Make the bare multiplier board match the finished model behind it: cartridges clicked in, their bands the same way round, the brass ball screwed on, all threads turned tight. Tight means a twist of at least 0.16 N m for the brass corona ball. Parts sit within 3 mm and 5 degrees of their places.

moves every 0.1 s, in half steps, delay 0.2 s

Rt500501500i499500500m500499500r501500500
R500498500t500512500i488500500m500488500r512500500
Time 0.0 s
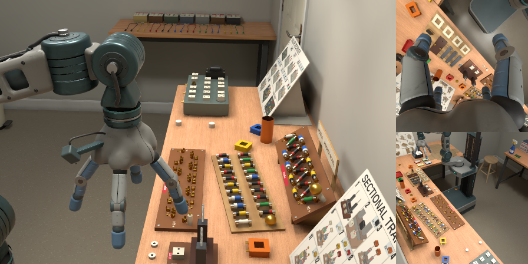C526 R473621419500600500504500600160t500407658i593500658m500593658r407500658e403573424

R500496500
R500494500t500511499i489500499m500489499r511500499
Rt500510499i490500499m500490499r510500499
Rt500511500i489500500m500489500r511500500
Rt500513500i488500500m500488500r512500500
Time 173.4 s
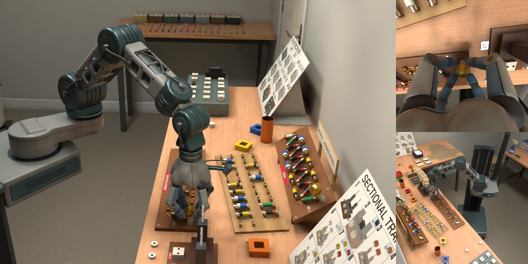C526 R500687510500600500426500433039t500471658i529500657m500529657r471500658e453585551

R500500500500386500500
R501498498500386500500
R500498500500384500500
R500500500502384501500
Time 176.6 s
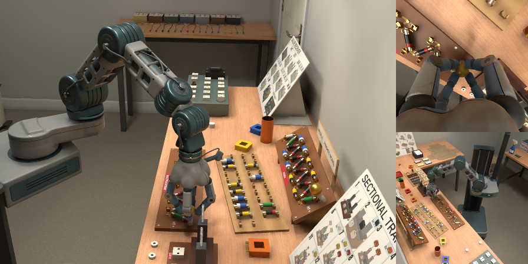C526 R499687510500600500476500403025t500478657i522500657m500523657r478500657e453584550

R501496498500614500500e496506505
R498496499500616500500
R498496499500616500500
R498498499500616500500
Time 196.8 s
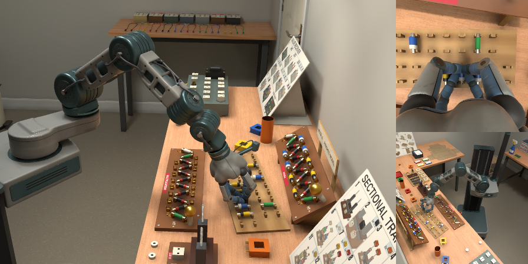C526 R539695538545589505445532423010t500490652i508500651m500519656r480500656e459593560

R500464500
R500470500
R500484500
hold
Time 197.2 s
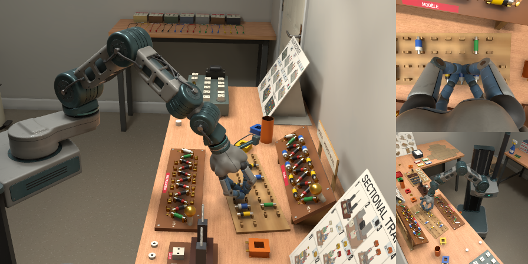C526 R539689538545589505445532423010t500490652i508500651m500519656r480500656e457590561

hold
hold
R500482503499496502500
R495462509499490504500
R480442535498476509500
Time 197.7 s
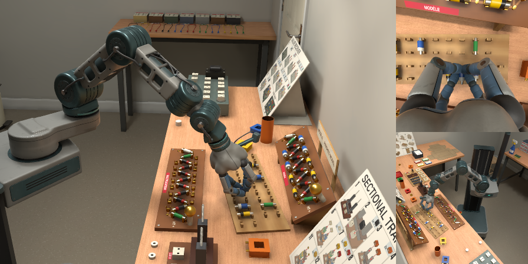C526 R539688538545589505445532423010t500490652i508500651m500519656r480500656e457589561

R462432564497458513500
R443442598499436517500e471472533
R430462621502420520500
R425484627506412518500
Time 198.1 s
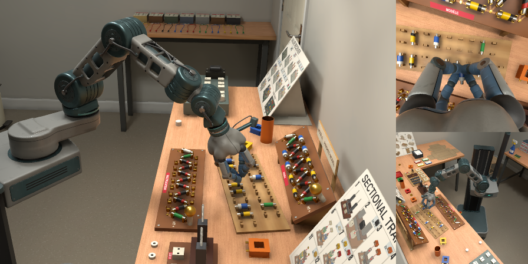C526 R534677545539592511458528414010t500490652i508500651m500519656r480500656e452583565

R425500627513408516500
R425516627520408510500
R426534625523412506500
R437560606524426501500
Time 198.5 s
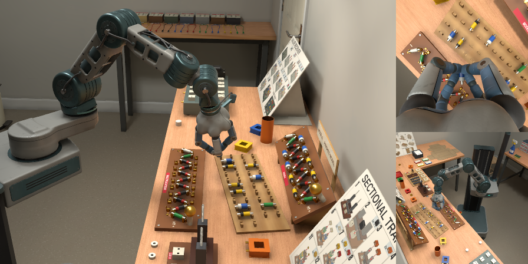C526 R519672572514594531512529405010t500490652i508500651m500519656r480500656e450580571

R452580580523444500500
R472572545517464501500
R488552519510480500500
R498530503
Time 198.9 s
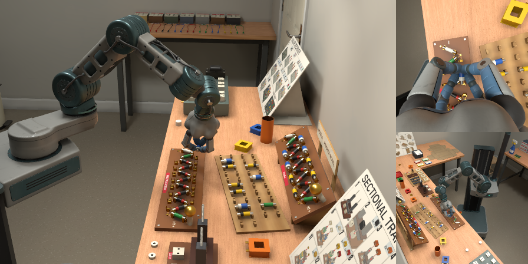C526 R505683595491588547558543430010t500490652i508500651m500519656r480500656e456586573

R500514500
hold
R500502500
hold
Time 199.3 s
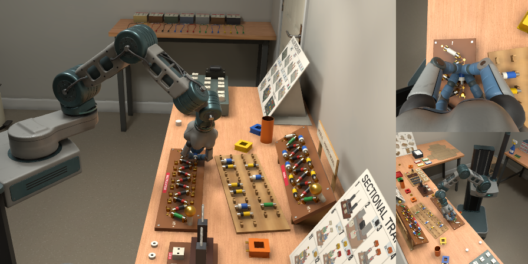C526 R504691597487586550563546438010t500490652i508500651m500519656r480500656e460591572

hold
R501498498500504500500
R503500500500508500500
R503502500500508500500
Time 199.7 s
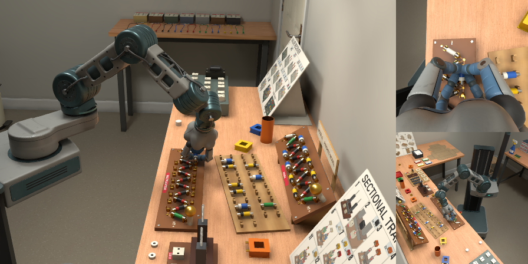C526 R504691597487586550563546438010t500490652i508500651m500519656r480500656e460591572

R500504500e496506502
R500508500m499468479e499508502
R500510500m499468479e499508502
R500512500m499468479r533499478
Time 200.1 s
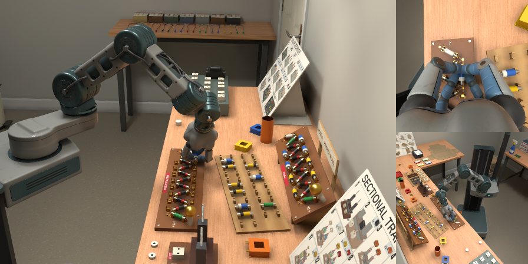C526 R504692597489586550560546435010t500490652i508500651m500519656r480500656e460591571

R500514500m499469479r533499478
Rm499469479r533499478
Rm499469479r533499478
Rm499469479r533499478
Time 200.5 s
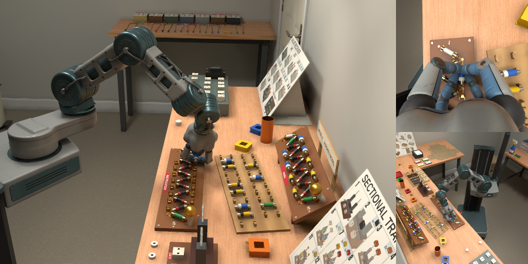C526 R504693597490586550561546435010t500490652i508500651m500519656r480500656e460592572

Rm499469479r533499478
Rt500509495i486500490m499476486r526499485
R499502502t500503498i495500497m500491496r509500496
R499496502t500499500i501500500m500501500r499500500
Rt500497500i503500500m500503500r497500500
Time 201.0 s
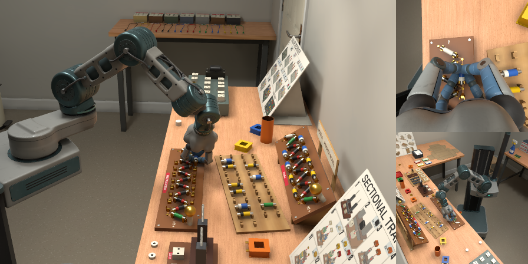C526 R504694597489586550560546435010t500490652i508500651m500519656r480500656e460593572

R500496500500498497500t500496500i504500500m500504499r496500499
R497490498496498492500r497500499
R495482496494498485500
R495476496493498479500
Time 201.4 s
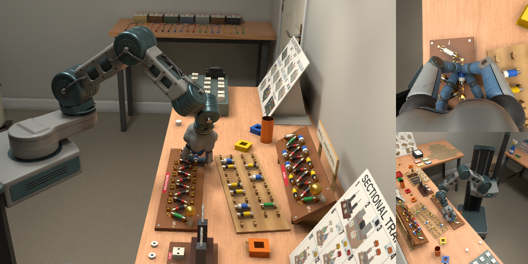C526 R504693597490586550561545435018t500486652i511500651m500523657r476500657e459592572

R495478496493498479500t500497502i505500502m500500501r500500501
R497486498494498488500t500493503i509500504m500501501r499500501
Rt500491504i511500505m500502501
Rt500492503i510500504m500502501
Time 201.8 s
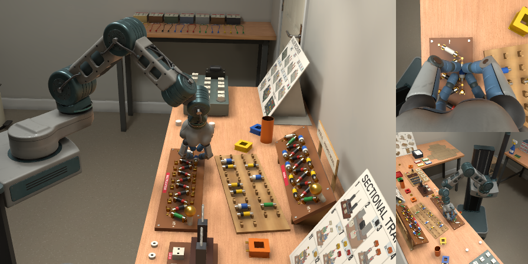C526 R504689596501589546567534434021t500484652i513500651m500524656r474500656e451586576

Rt500501503i501500503m500496501r504500501
Rt500509502i492500502m500490501r511500501
Rt500510500m500489500
Rt500506500i492500501m500491500r509500500
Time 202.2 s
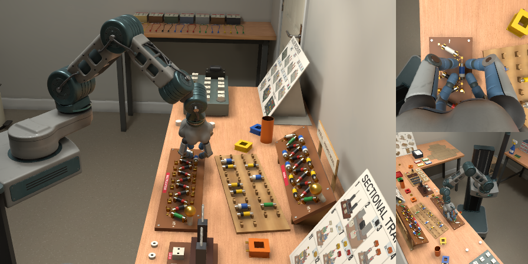C526 R504688596502589545568532434031t500475657i524500656m500526657r474500657e450585577

Rt500507496i491500495m500490495r510500495
Rt500504500i496500500m500496500r505500500
Rt500507496i488500494m500489494r512500494
Rt500508496i486500493m500486493r514500493
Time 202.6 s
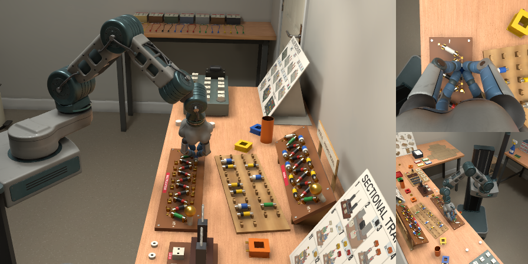C526 R504688596502589545568532434009t500486657i514500657m500514657r486500657e450585577

Rt500499500i499500500m500499500r501500500
Rt500500501i499500499m500498499r502500499
Rt500498501i501500500m500501500r499500500
Rt500501500i497500499m500497499r503500499
Rt500500499i499500500m500499500r501500500
Rt500506497i491500495m500491495r510500495
Rt500502499i497500498m500497498r504500498
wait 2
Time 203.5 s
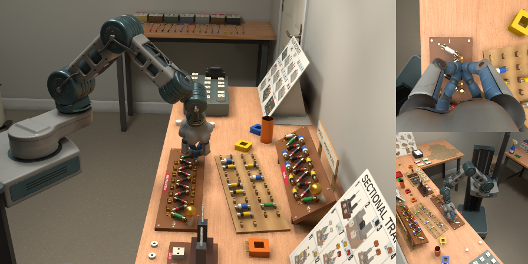C526 R504688596502589545568532434005t500488656i511500657m500512657r489500657e450585577

Ri497500499m500497499
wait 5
R500506500
R500512500
R502516501
R500516503
R500522503
R500524503
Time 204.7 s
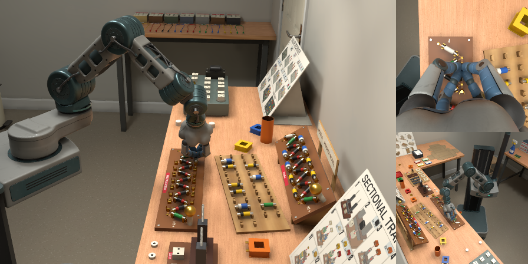C526 R504690596502589545568532434005t500488656i511500657m500512656r489500656e451586576

R500524503
hold
hold
R500508503
R502488501499504502500
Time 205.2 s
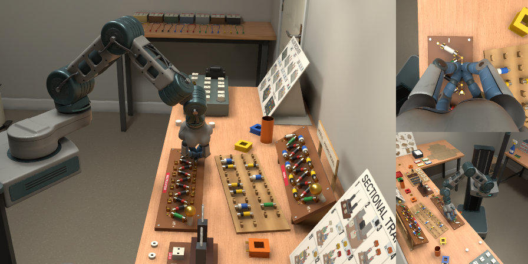C526 R504690596502589545569531434005t500488656i511500657m500512656r489500656e451586576

R498456493493518499500t500498500i501500499m500501500r499500500
R494428482485536496500t500492501i508500501m500507501r493500501
R488436467476556489500t500489501i512500501m500511501r488500501
R487460452471570479500m500510501r489500501
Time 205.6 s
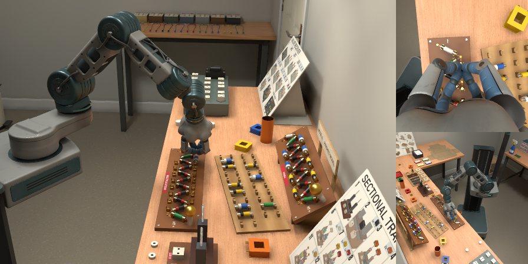C526 R504684595507591541562529427007t500487656i512500656m500513657r488500657e448583578

R483476441474578475500
R482484435486584476500t500498500
R485494429504588488500
R487498426522588497500m500501500
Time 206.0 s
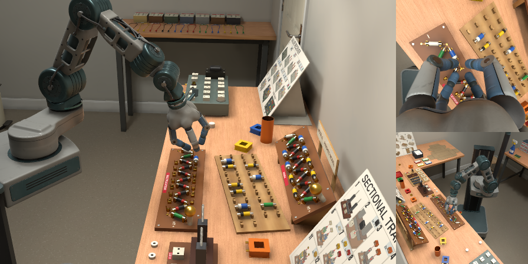C526 R501676584535593514518508402027t500477657i523500658m500523658r477500658e427572589

R488502424530588501500
R489508427529590502500
R487518429520590501500
R489528433508588499500
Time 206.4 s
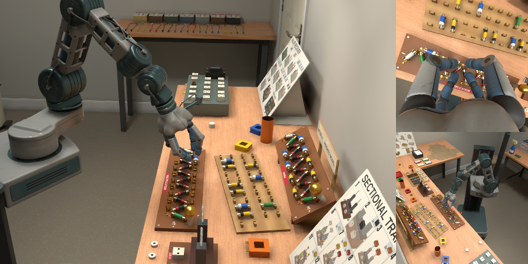C526 R499676567542591502455523414029t500476657i524500658m500524658r476500658e421569588

R491542444501580496500e520518503
R492552458498568493500
R494548475499548494500
R499536489501528496500
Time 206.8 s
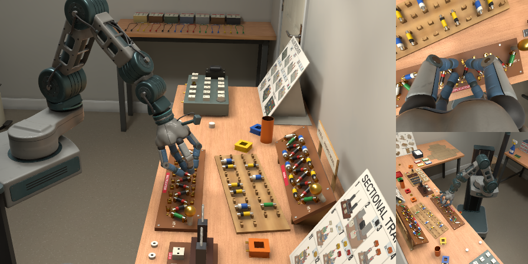C526 R496683554540590483415530457029t500476657i524500658m500524658r476500658e424571587

R500520497500512497500
hold
R499500502500500500500
hold
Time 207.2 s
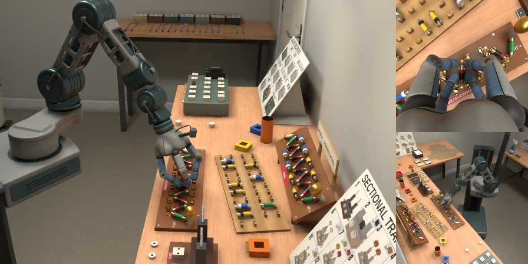C526 R496689551538589476409532474029t500476657i524500658m500524658r476500658e429575586

R500502500
R500510500
R500520500
R500522500
R500518500
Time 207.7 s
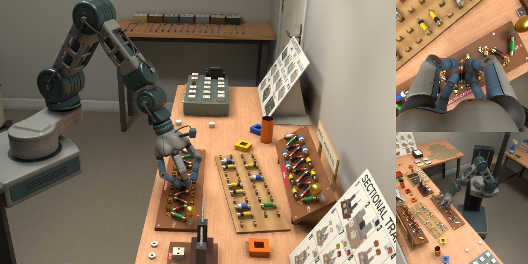C526 R496690551538589476409532474029t500476657i524500658m500524658r476500658e430575586

R500510500
hold
Rr497500501
Rt500505500i495500500m500495500r503500501
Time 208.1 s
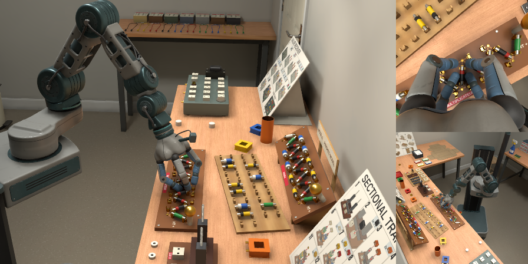C526 R496693551539589476409533474029t500476657i524500658m500524658r478500657e432577585

hold
Rt500505500i495500500m500495500
Rt500505500i499500499m500499499r498500500
Rt500502499i495500498m500495498r504500498
Rt500509495i482500491m500482491r517500492
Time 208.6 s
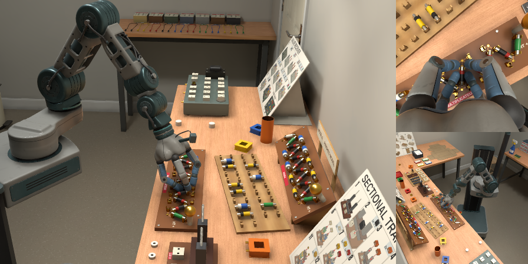C526 R496693551539589476409532474021t500481657i521500658m500521658r480500658e432577585

Rt500517489i469500481m500469481r530500482
Rt500522486i460500472m500462473r538500473
Ri461500472
Rt500513491i469500477m500465474
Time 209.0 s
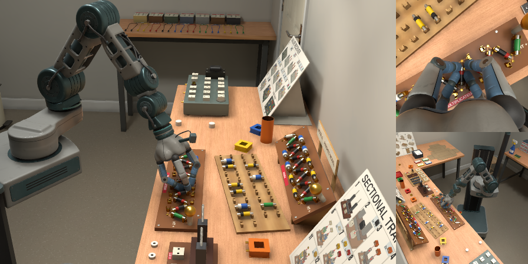C526 R496693551539589476409533474012t500486655i519500657m500517657r482500657e432577585

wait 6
R496498505
R495494506
R496494505r537500473
hold
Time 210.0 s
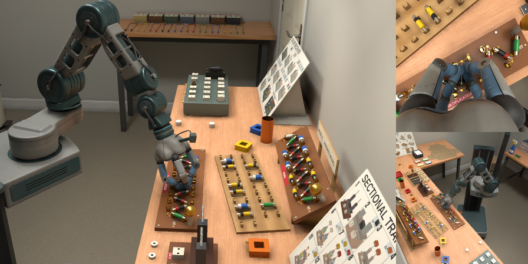C526 R496693551539589475409532474002t500494650i512500654m500516656r482500657e432577585

hold
R498494503
hold
R498494503
